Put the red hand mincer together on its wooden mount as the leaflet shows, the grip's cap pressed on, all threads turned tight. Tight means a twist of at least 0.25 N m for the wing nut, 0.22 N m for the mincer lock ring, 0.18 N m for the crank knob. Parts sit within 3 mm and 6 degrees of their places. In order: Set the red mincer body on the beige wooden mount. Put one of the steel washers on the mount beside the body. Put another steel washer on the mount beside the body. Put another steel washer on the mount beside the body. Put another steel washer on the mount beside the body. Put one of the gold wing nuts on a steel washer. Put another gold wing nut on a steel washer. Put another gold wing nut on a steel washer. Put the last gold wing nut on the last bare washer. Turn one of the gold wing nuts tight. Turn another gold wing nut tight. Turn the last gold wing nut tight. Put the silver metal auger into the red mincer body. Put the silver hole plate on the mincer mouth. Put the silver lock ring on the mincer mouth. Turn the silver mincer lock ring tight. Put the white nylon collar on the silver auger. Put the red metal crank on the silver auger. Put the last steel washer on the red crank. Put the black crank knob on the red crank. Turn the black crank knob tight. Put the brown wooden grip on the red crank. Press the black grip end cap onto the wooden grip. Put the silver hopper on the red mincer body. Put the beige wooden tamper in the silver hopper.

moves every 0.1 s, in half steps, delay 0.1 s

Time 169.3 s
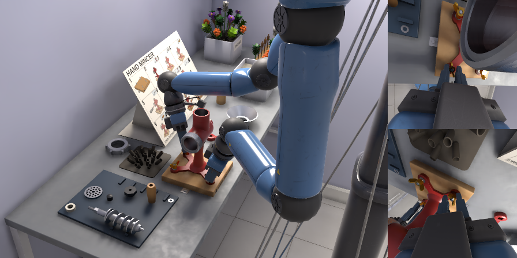C534 R496718535527589463503538593018e554645535 L515717502478593530550485585018e554653410

R500500502526582466500 L500500500484564522500
R501502504516552478500 L498498500489540514500
R504502503506520491500
R506504501 L495498503500504502500
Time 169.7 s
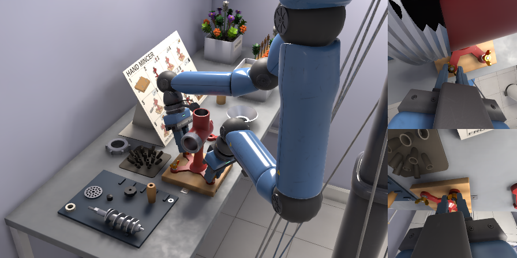C534 R495717535526589463550520584023e554645535 L515717502478593529578499563022e554653410

hold
R506504501498496502510 L495498503502496498510
R506504501488464514500 L495498503510462488500
R508504501480434525500 L495498503518432479500
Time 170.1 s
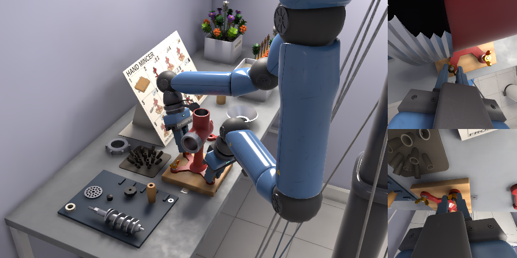C534 R495717535526589463538525589021e553644535 L515717502478593529569494572025e554653410

R508504501485450520500 L498500502515448484500
L500500500505480495500
R500498500498498502490 L502498500500498500491
R500498500500500500500
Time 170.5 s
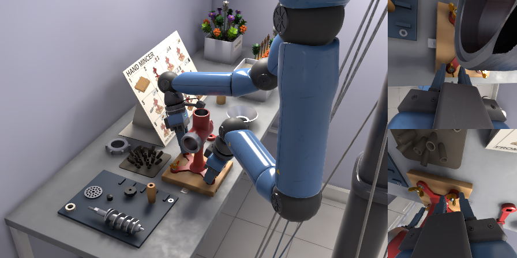C534 R496718535526589463516534593033e554645535 L515717502478593530550485585032e554653410

L500500500500500500500
hold
hold
hold
R500484500 L500484500
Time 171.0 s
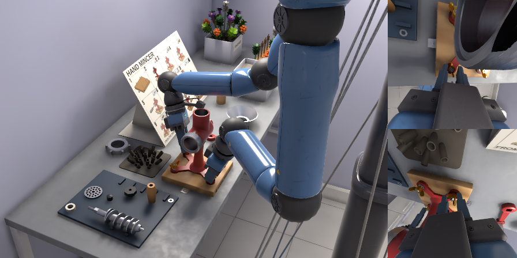C534 R496718535526589463516534593023e554645535 L515717502478593530550485585023e554653410

R500468500500498500497 L500468498500498500497
R499448504503492507500 L496458485501488494500
R498434510506482513500 L490456472500476488500
R499440520511468520500 L482476461499464482500
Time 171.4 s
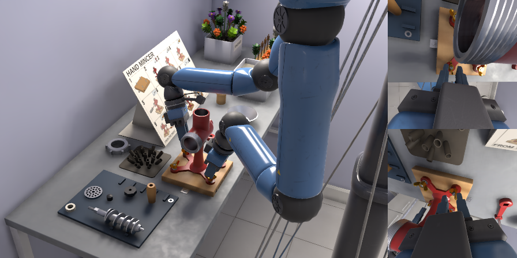C534 R495709536524591466510533594023e558647533 L514710500479593529544483588020e556653408

R499452528515456529500 L475498453500452478500
R508456528517450531500 L469502456498444475500
R516456525517450529500 L463498465498444475500
R527456521518448527500 L455488480498444475500
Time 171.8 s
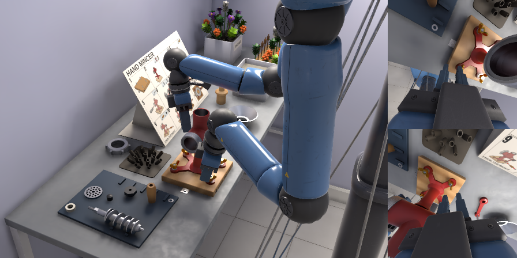C534 R496699541514597481478522595020e564649531 L509709491485596522511479597020e558653409

R536456516518446527500 L446478495498444475500
R543458511518446523500 L436470522494448475500
R550462506517446519500 L432470545488456474500
R555478497516446513500 L434476566483468469500
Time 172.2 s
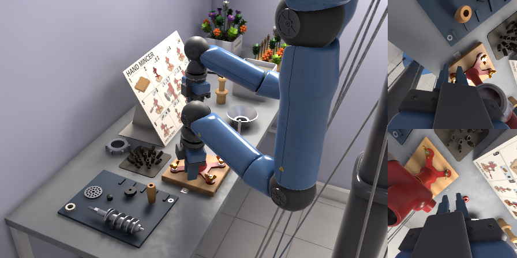C534 R505688545496600499435498576020e582654526 L495704492498599515462486591020e546654427

R558496491515446509500 L443490574482478464500
R551504486511450506500 L463510565482486464500
R545508483509456506500 L483530554481490466500
R542510481511454506500 L496536546483490469500
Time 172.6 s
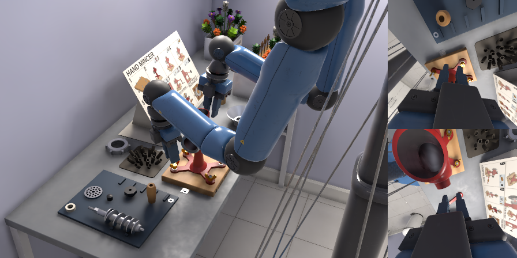C534 R515686543489599506413488548020e595654522 L485703505520598504448507585020e529650445

R542512479513448504500 L506528536485490471500
R541516474513444504500 L510520524486492475500
R531526473513442506500 L508510513490496484500
R519532471515440507500 L505504505495498493500
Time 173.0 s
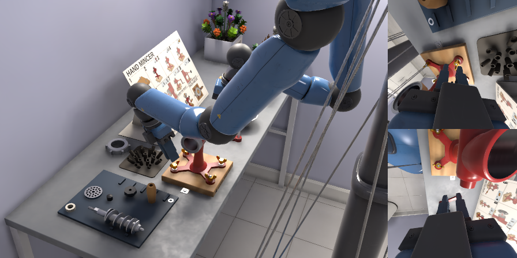C534 R525690538481598510402480504020e614652520 L486709514543590493446532578020e514638462

R511536469515440505500
R505538468515440505500
R497540467515442505500
R493542468515442505500 L500500500
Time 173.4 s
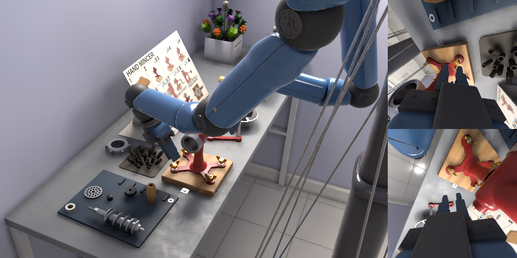C534 R527698531472596511412479458020e623649522 L486710514545589492446534577020e513638463

R489542470513444506500
R490538472511450506500
R492528476510460504500
R495520481508470503500
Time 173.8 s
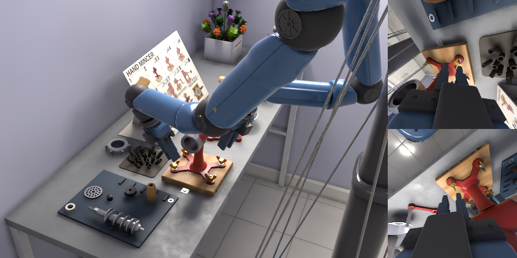C534 R525706525466594508434482427020e625649525 L486710514545589492446534578020e513638463

R496512489504482503500
R499506496502492500500
hold
hold
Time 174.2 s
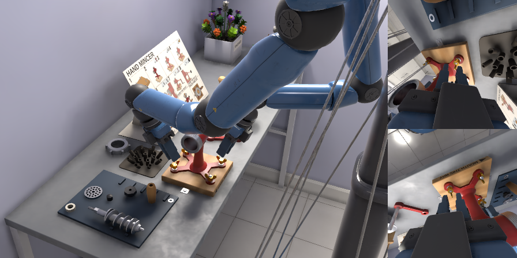C534 R524710522463593506447485417020e625649526 L486710514545589492446533578020e513638463

hold
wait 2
R500506500498504502500
R500516500498508502500
R500522500498508502500
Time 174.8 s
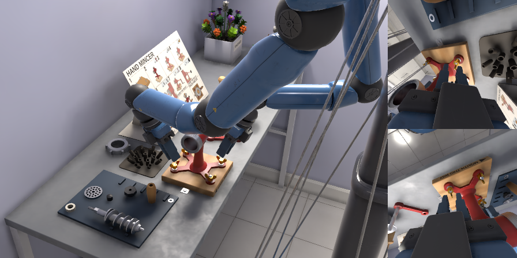C534 R524711522463593506445484418020e625649526 L486710514545589492446533578020e513638463

R500524502498506502500 L500500500500498500500
R500520502 L500504500498494500500
R498514500498506502500 L500506500496492499500
R498508500485538504500 L500508502494488501500
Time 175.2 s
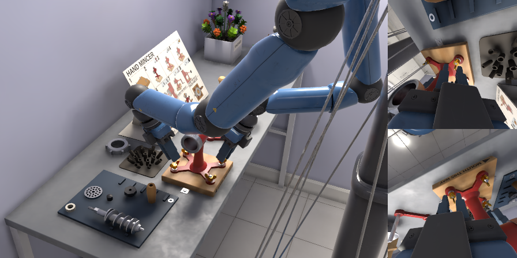C534 R524715523463593506442482421020e625649525 L486710514545589493444534576020e513638463

R500502500471572505500 L500512502492484501500
R502500500464586506500 L500516502494486501500
R502500500463590506500 L500518502496490501500
R502500500463590506500 L500520500
